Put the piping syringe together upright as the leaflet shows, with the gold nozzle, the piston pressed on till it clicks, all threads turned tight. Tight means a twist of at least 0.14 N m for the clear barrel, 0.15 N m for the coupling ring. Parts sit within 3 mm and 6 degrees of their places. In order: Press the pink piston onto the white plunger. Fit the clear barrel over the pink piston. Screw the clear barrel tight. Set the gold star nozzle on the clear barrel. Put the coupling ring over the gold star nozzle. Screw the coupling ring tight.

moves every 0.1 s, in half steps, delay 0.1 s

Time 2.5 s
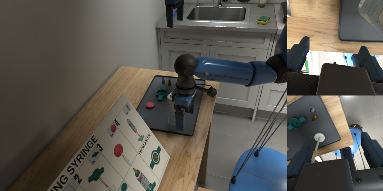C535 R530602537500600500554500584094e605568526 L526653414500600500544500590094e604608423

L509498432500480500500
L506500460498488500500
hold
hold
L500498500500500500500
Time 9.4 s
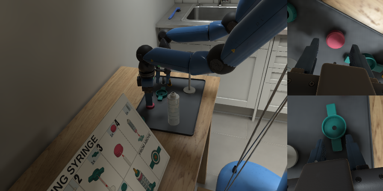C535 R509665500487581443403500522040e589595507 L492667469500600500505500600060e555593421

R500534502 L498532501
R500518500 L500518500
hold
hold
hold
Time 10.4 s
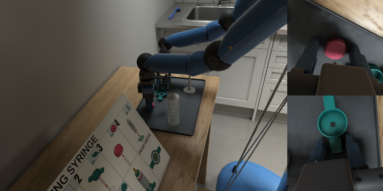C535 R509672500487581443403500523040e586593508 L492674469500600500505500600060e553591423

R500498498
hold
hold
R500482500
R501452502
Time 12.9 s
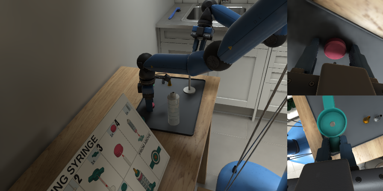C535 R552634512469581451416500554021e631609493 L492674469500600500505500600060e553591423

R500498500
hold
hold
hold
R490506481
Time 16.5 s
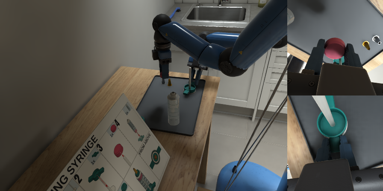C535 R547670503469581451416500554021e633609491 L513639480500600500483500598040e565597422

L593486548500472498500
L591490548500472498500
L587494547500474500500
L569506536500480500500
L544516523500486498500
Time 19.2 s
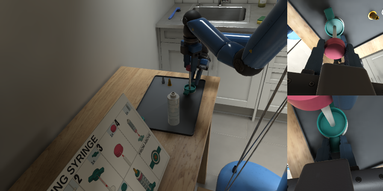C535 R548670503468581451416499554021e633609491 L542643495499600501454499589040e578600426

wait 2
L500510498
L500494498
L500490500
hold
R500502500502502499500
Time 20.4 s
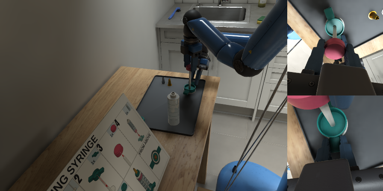C535 R547670503468581450415500553021e633609491 L542642495499600501454499589040e578600425

hold
hold
hold
L500494500498500500500
hold
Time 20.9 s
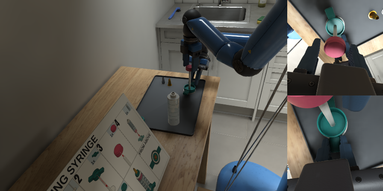C535 R547670503469581451416500554021e633609491 L542642495500600501454499589062e578600425

L499496498500502500500
L493476486501512502500
L483456469504524507500
L468458438505538512500
L454470412504550516500
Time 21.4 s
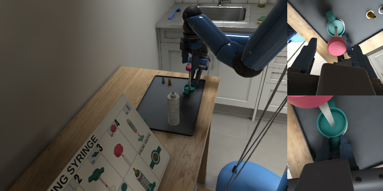C535 R547670503469581451416500554021e633609491 L540636492497600502463497593068e578601423

L449480398504552517500
L448484396504550517500
L448486396501550519500
L447488398499550520500
L447490398498550522500
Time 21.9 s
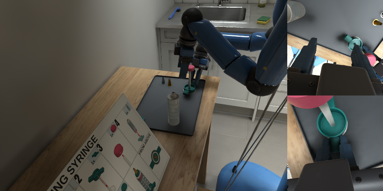C535 R547670503469581451416500554021e633609491 L527630465484598511510491599068e583607404

L451494401497550522500
L462508422495544521500
L472518449496534517500
L486514476498518510500
L495506495499506504500
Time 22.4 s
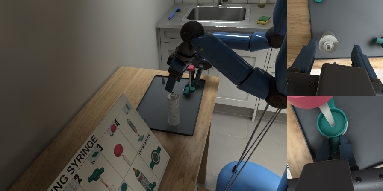C535 R547670503469581451416500554021e633609491 L516630442472594518552499586068e592609392

hold
hold
hold
hold
L496532499
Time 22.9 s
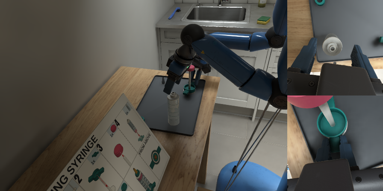C535 R547670503469581451416500554021e633609491 L515631442471594519554500584068e593609392

L494566499
L496586499
L498588500
L500570498
L500542500
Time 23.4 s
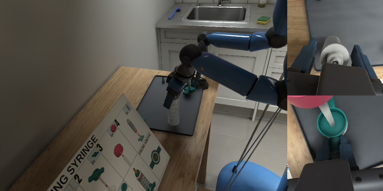C535 R547670503469581451416500554021e633609491 L515650441472594518554500584068e597609389

L500520500
hold
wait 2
L500500500500500500476
hold
hold
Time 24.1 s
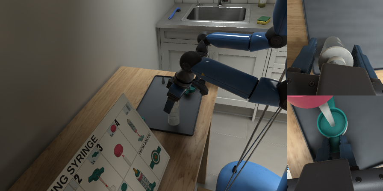C535 R547670503469581451416500554021e633609491 L515654441471594519554500584068e598609388

hold
hold
hold
L500484500
L500456500
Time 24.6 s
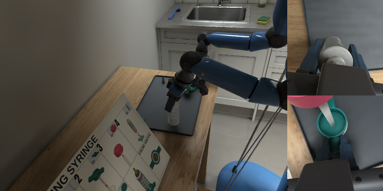C535 R547670503469581451416500554021e633609491 L515654441471594518554500584050e598609388

L500426502
L500404502
L500394500501500502500
L503392497504500507500
L509392498506502510500
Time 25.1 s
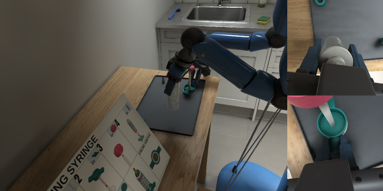C535 R547670503469581451416500554021e633609491 L515630441469593520554500584050e594609391

L512392501509504513500
L520400518509512515500
L532416543507526514500
L540450570502538509500
L543490591496546501500
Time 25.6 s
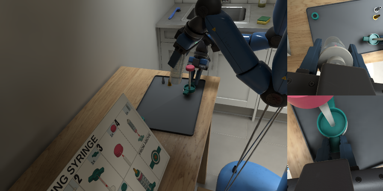C535 R547670503468581451416500554021e633609491 L521604447462587531565502576050e590609394

L540518601493552496500
L540528603491552494500
L539532601489552493500
L539532601488552491500
L539530599488550491500
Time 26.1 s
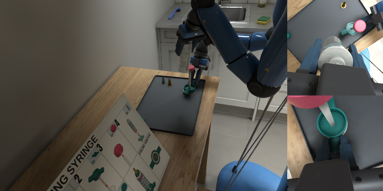C535 R547670503469581451416500554021e633609491 L532610474483591536593503536050e583607404

L539530597490548491500
L536528585495544495500
L529522563500536498500
L519514538502522500500
L509506515
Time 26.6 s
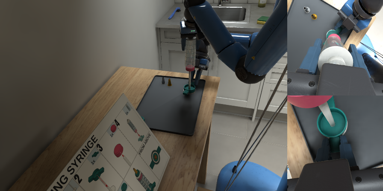C535 R547670503469581451416500554021e633609491 L542617496501594534600500497050e578603418

L501502502500502500500
hold
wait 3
L498500500
hold
hold
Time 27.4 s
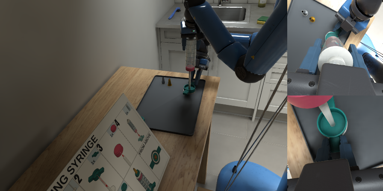C535 R547670503469581451416500554021e633609491 L542617497501594534600500495050e578603419

hold
L500502502
L500508502
L500516500
L500524500
L500536500
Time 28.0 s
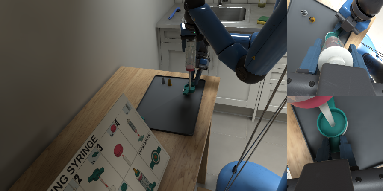C535 R547670503469581451416500554021e633609491 L542620498501594534600500495050e578603418

L500548500
L500570500
L500590500
L500590500
L500578498
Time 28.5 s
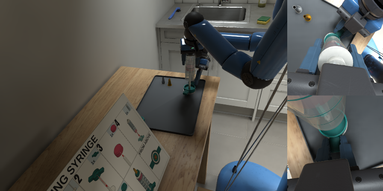C535 R547670503469581451416500554021e633609491 L542639498502594534600500495050e582605413

L500554498
L500532500
L500514500
L500502500500500500504
L500502500
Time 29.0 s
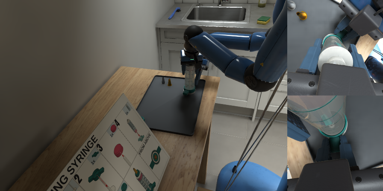C535 R547670503468581451416500554021e633609491 L542649498501594534600500495050e583606411

hold
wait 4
L500502500500500500510
hold
L500500500
hold
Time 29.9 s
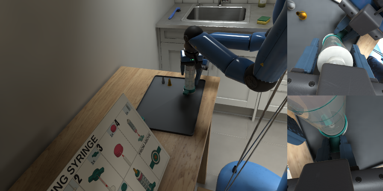C535 R547670503469581451416500554021e633609491 L542649498501594534600500495060e583606410

L500500498494500500500
L499500498484500500500
L499502496471500501500
L500504492462500503500
L500504492463500501500
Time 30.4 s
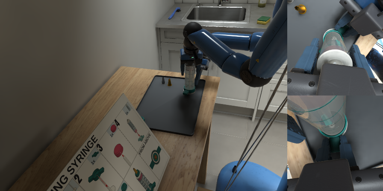C535 R547670503469581451416500554021e633609491 L542650497501598519600500495060e581604415

L500502494471500501500
L499500496482478499500
L499500496492440500500
L499500498498414500500
L500500500500406500500
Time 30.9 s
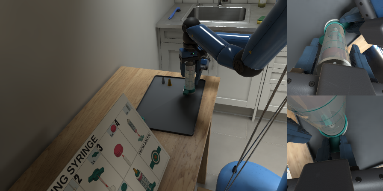C535 R547670503469581451416500554021e633609491 L542650495500600500597500525060e578600425

L500500500500404500500
L500500500500406500500
L500500500500406500500
L500500500500404500500
L500500500500404500500
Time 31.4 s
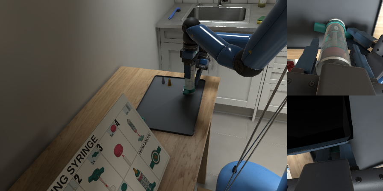C535 R547670503469581451416500554021e633609491 L542650495500600500540500592060e578600425

L500500500500406500500
L500500500500406500500
L500500500500406500500
L500500500500426500500
L500500500500464500500
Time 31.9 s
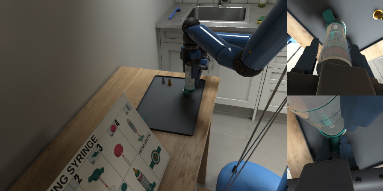C535 R547670503469581451416500554021e633609491 L542650495500600500454500589060e578600425

hold
hold
L500500500502502500483
hold
L500500500500500500500
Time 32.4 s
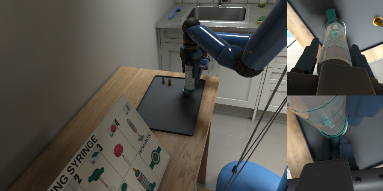C535 R547670503469581451416500554021e633609491 L542651495500600500447500585060e578601424

L500498502
hold
hold
L500500500500508500500
L500502500500546500500
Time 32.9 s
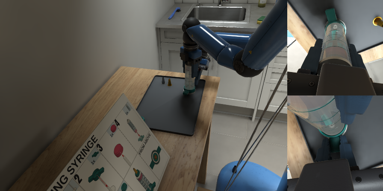C535 R547670503469581451416500554021e633609491 L542650495500600500447500585047e578601425

L500504500500586500500
L500504500500604500500
L500504500500608500500
L500504502500610500500
L500504502500610500500
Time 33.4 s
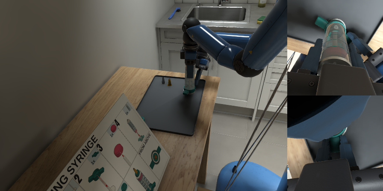C535 R547670503468581451416500554021e633609491 L542651495500600500529500596047e578600425

L500504502502610500500
L500504502502610500500
L500504502502608500500
L499504504500608498500
L501504504500610498500
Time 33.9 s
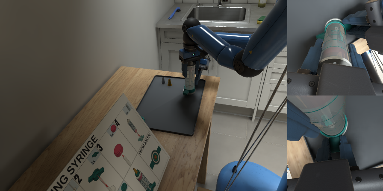C535 R547670503468581451416500554021e633609491 L542651495500600499597500524047e578600425

L501504502502610499500
L501504502502610499500
L501504502502610499500
L501504502500610498500
L501504502500608498500
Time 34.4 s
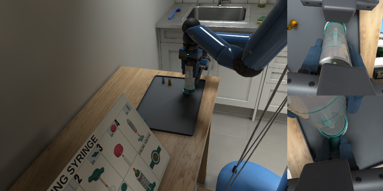C535 R547670503468581451416500554021e633609491 L542651495500600500570500428047e578600425

L502504500500608498500
L502504500500610498500
L502504500500610498500
L502504500500610498500
L502504500500610498500
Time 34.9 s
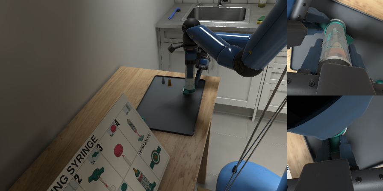C535 R547670503469581451416500554021e633609491 L542651495499600500474500403047e578600425

L502504500500602498500
L502504500500562498500
L502504500500522498500
hold
hold
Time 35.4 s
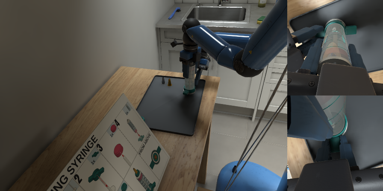C535 R547670503469581451416500554021e633609491 L542651495499600500424500435047e578600425

L502504500500500498513
hold
hold
hold
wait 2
L500500498500492500500
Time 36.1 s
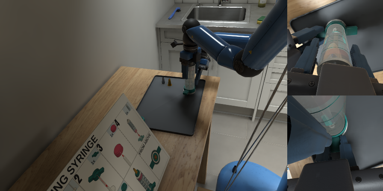C535 R547670503469581451416500554021e633609491 L542652496500600500424500435060e578601425

L500500498500454500500
L500498500500412500500
L498498501500394500500
L498498501500392500500
L498498500500392500500
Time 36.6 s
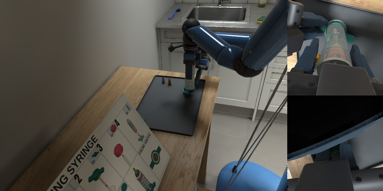C535 R547670503469581451416500554021e633609491 L542651495500600500480500402060e578601424

L500498500500392500500
L500500500500392500500
L500500500500390500500
L500500500500390500500
L500500500500392500500
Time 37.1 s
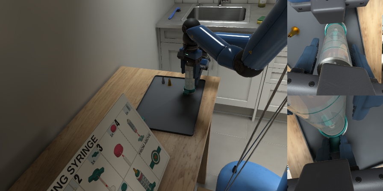C535 R547670503469581451416500554021e633609491 L542651495500600500574500433060e578601424

L500500500500392500500
L500500500500392498500
L500500500500392498500
L498500500500392500500
L500500500500390500500
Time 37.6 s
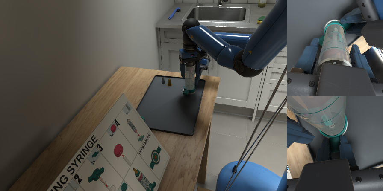C535 R547670503469581451416500554021e633609491 L542651495500600500596500529060e578601425

L500498500500390500500
L500498500500392500500
L500500500500392500500
L500500500500392500500
L500500500500392500500
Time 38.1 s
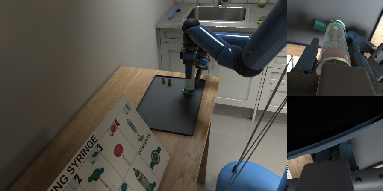C535 R547670503469581451416500554021e633609491 L542651495500600500523500597060e578601425

L500500500500392500500
L500500500500398500500
L500500500500436500500
hold
hold
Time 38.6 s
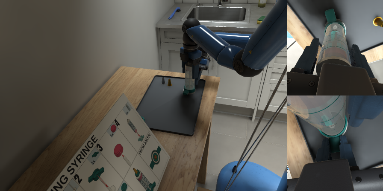C535 R547670503469581451416500554021e633609491 L542651495500600500447500585060e578600425

hold
L498500500500500500483
hold
hold
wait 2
L500500502
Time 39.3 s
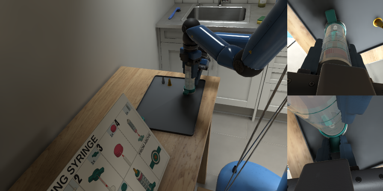C535 R547670503469581451416500554021e633609491 L542651495500600500447500585048e578600425

L500500502500524500500
L500500502502568500500
L500502502502598499500
L500502502500608498500
L500502502500610500500
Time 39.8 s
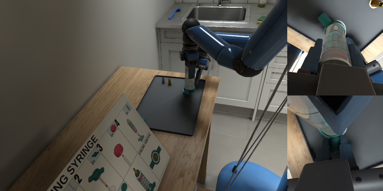C535 R547670503469581451416500554021e633609491 L542651495500600500498500600048e578600425

L501502502502610500500
L500502502502608499500
L500502502500608498500
L500502502500608500500
L502502500502610500500
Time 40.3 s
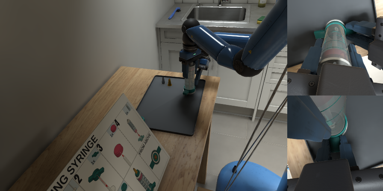C535 R547670503469581451416500554021e633609491 L542651495500600499585500552048e578600425

L500502500502610499500
L500502502500608498500
L500502502500608498500
L500502500500610500500
L500502500502610500500
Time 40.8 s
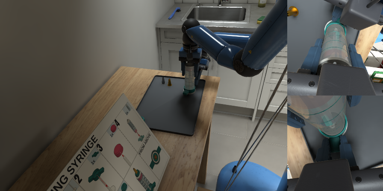C535 R547670503469581451416500554021e633609491 L542652495500600500588500453048e578600425

L500502500500608498500
L500502502500608498500
L500502500500608500500
L500502500500610500500
L500502502500610500500
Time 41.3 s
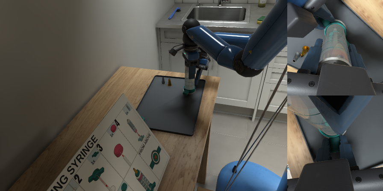C535 R547670503469581451416500554021e633609491 L542652495500600500505500400048e578600425

L500502502500608498500
L500502502500608498500
L500502500500584500500
L500502500500540500500
hold
